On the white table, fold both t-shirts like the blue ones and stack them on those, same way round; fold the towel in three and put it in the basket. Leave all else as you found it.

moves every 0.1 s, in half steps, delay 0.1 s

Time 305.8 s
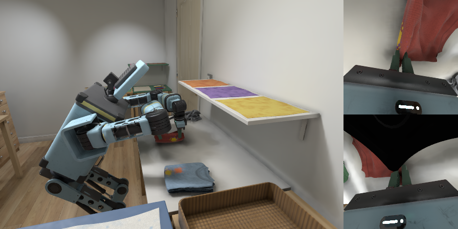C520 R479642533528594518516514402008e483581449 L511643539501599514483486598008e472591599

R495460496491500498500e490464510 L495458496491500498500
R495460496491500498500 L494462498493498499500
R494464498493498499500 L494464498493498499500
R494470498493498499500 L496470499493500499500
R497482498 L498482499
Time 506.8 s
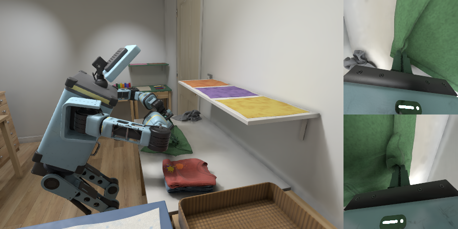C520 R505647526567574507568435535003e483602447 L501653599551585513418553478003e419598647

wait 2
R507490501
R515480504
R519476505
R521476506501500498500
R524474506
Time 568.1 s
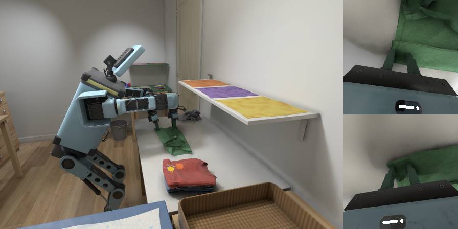C520 R502656599502600500526500403033e481583526 L474656592525597507526500403031e446603665

R501506498 L501504496
R501506496500500500490 L501504496500500500496
R502506494 L501502496
R502506494500500500497 L501504496500500500496
R502504494 L504504495
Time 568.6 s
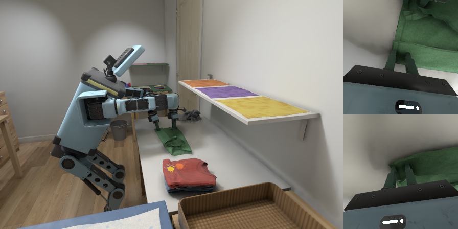C520 R502657599502600501526500403021e481584525 L474656591525597507526500403021e446603663

R502504494500500500496 L502504494499500502496
R502506494
R502506494500500500496 L501504496500500500496
L502504494
R502504494497500500496 L502504494500500500496
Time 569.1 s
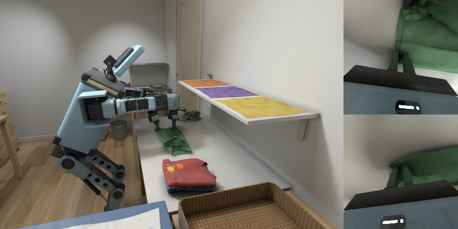C520 R502657597502600501526501403013e482584524 L474656590525597507526501403013e447604662

R502506494
R503506492500500500495 L502506494498500499495
R505506491500500500495 L505504491498500499495
R505506491 L502504491
L501506496
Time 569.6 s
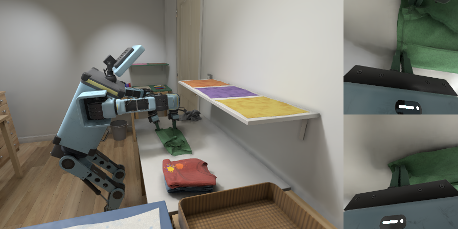C520 R503657596502600501526500404002e482584523 L475656589525596507526500403006e448604661

hold
L501504498
hold
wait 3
R500494497501500498500 L500496497502500501500
R501482496 L501486496503500500500
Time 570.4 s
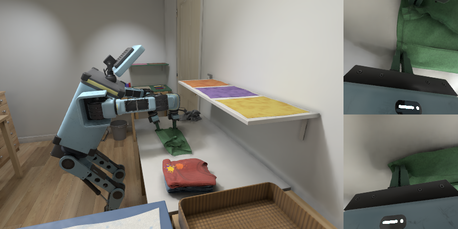C520 R503656595502600501526500403002e482583522 L475655588525597508526501403006e448604660

R502474494504500498500 L502478491504500498500
R502470494505502496500 L502474491504502498500
R502470491505502496500 L503474490505502496500
R503472490505500496500 L501476488506500495500
R504474485508500496500 L504476485508500496500
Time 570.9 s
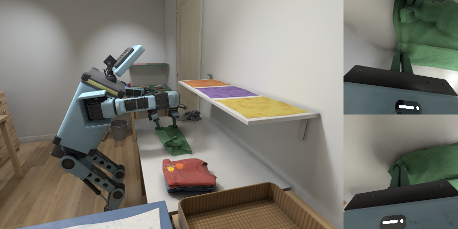C520 R503649593505600505526504403002e483578516 L475649586528595512526504403006e451600656

R503474482508500496500 L505476481508500496500e519464469
R506476479508500496500 L506478479508500496500e519448469
R506480479508500496500 L506480479508500496500e517446465
R507484478508500496500 L504482478508500496500e514456465
R504488478505502496500 L505486481508502496500e510468470
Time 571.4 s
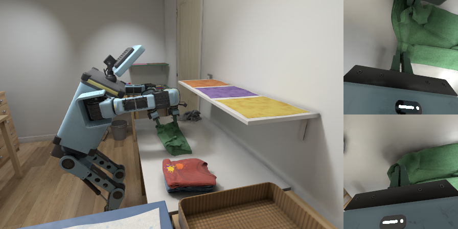C520 R505643588509599513526511404002e484575506 L477643580532593519526511404006e455588647

R503492487504502498500 L504492488e506482479
L501498496
R500500500 L500500500
hold
hold
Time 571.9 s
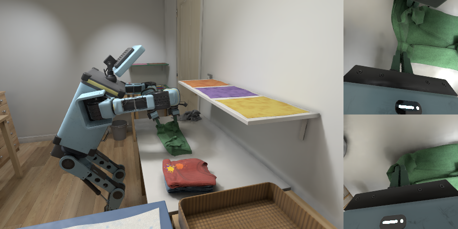C520 R505642586510598515525512404002e484574503 L477642579533592520525512404006e456586645

R502496491501500498500 L503496492501500498500
R505490484505500496500 L504492485505500496500
R507486478508500496500 L505490481508500496500e507482465
R507486475507500498500 L506490479508500496500e506474469
R507486475507500498500 L506488479507500498500e504468468
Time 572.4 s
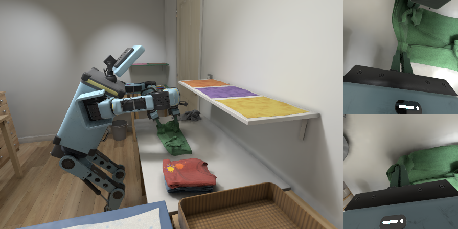C520 R507639582512597519525516405002e484573496 L478640575535590525526516405006e457582638

R507486475508500496500 L505490481507502498500e503470470
R506486476508500496500 L505490481506502495500e502474471
R505490481 L505492484505500496500e501478473
R503494490503500500500 L505494491504500498500e500484480
L500498497
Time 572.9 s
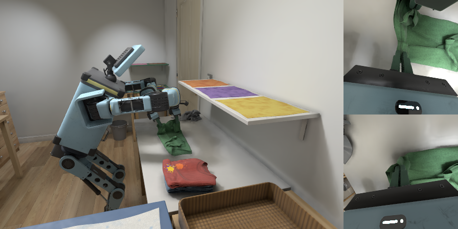C520 R508636576515596525526521406002e483572488 L479637570538588529525521406006e458576631

hold
hold
hold
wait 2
B500497500
B500492500
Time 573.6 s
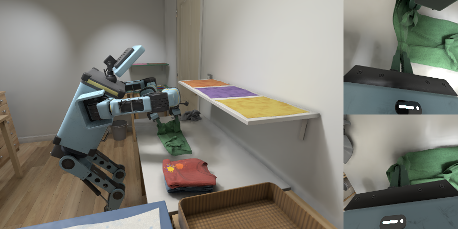C520 R508636576515596525526521406002e483573487 L479637570538588529525520405006e458576630

B501486500
R501500496 B501481500
B501477500
B501473500
B502470500
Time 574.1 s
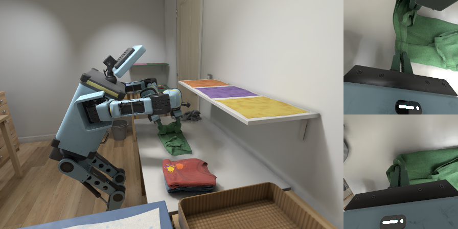C520 R511636565515596525526521406002e486573476 L482637559538588529525520405006e461576620

B502467500
B502466500
B502465500
B502464500
B502465501
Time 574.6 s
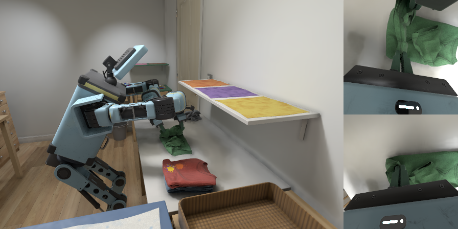C520 R516636547515596525526521406002e491573458 L487637541538588529525521405006e466576601

B502468501
B502470500
B501473500
B501477500
B501481500
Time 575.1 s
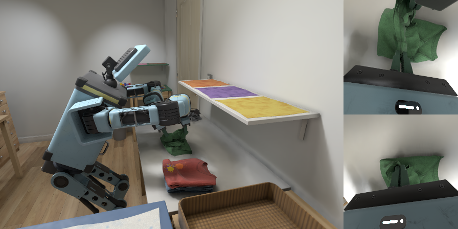C520 R520636531515596525526521406002e495573443 L491637525538588529525521406006e470576586

B501486500
B500492500
hold
hold
hold
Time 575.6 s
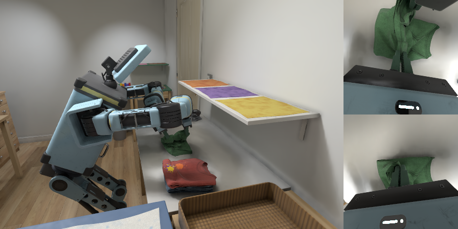C520 R521636528515596525526521406002e496573439 L492637522538588529525521406006e471576582

hold
hold
hold
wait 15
R500502500 L500502500
Re499496502 Le500498497
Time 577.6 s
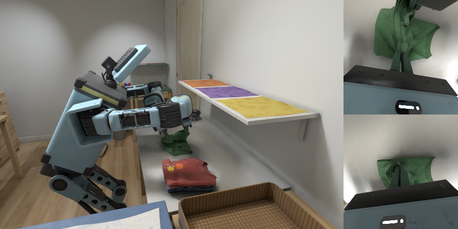C520 R521636528515596525526521406002e496573439 L492637522538588529525521406006e471576582

R500502500e499490502 L500502500e498492496
R500502500e498486503 Le497486498
Re498484503 Le495482496
Re496482505 Le495480496
R500502500e495480506 Le494480495
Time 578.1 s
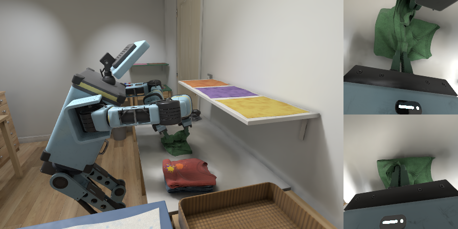C520 R521636527515596525526521406002e495569440 L492637522538588530526521406006e470572581

Re495480506 Le494480495
R500498500e495482506 L498500499e494480495
Re496488505 L498500499e495486496
R502496501 L500496500e496488502
R500498500 Le498496499
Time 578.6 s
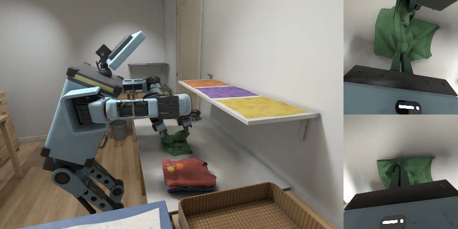C520 R521636528514596525526521406002e494564441 L492637522538588529526521406006e468567580

hold
L500500500
hold
hold
hold
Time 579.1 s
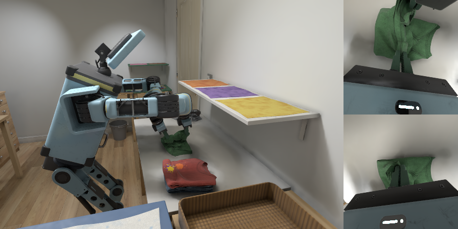C520 R521636528514596525526521406002e494564441 L492637522538588529525521406006e468567580

Le499522507
Le499548512
Le497558510
Le494562511
R500500500 L501498498e492562507
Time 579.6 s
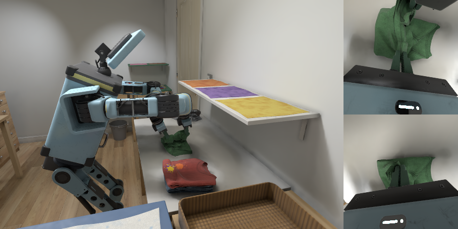C520 R521636528514596525526521406002e494564441 L492637522538588529525521405006e468579582

Le490560503
R501502498502500501500 L501502498
R503504492508500503500 L502506494503500502500
R504508488511500506500 L503508490506498505500e503492477
R503510487512498507500 L503510487508498506500e504486472
